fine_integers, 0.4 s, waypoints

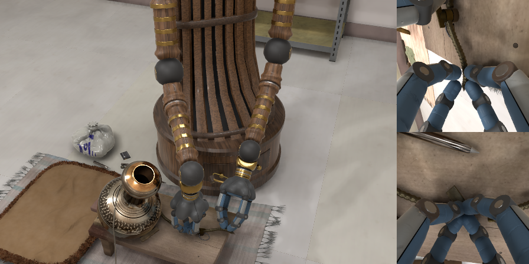R 545 -296 181, -8 -5 -100, 98 19 -8, 2, tips 0 -8 177, 12 -1 176, -3 13 176, -13 4 177. L 586 -158 189, 58 -48 -66, -81 -24 -54, 14, tips 0 16 179, 16 0 178, 0 -17 179, -18 1 179. Camera 1605 -548 1474, -76 21 -62, 28 96 -1
54488,-29591,18086,-19811,-23957,1312,206,0,-816,17741,1166,-98,17615,-295,1350,17624,-1322,357,17736,58630,-15815,18885,-20810,19086,-12871,1372,0,1649,17908,1643,2,17840,0,-1683,17922,-1763,51,17944

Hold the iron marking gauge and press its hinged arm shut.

54363,-29517,17410,-19803,-24001,1288,0,0,1987,15569,-2564,-5,14503,6,-2363,14575,2627,-28,14412,60193,-16143,18950,-20810,19093,-12852,1342,0,1639,17906,1630,2,17841,1,-1671,17923,-1725,-37,17935
